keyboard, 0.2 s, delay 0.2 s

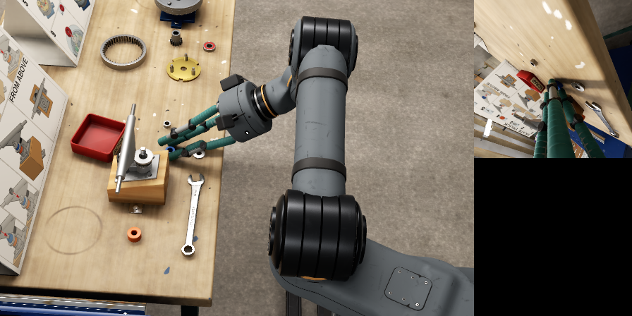R -77 1052 882, -82 57 -4, 57 82 3, 24. Camera 1076, 4 77 63, 100 -5 0

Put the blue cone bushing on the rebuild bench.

> z15
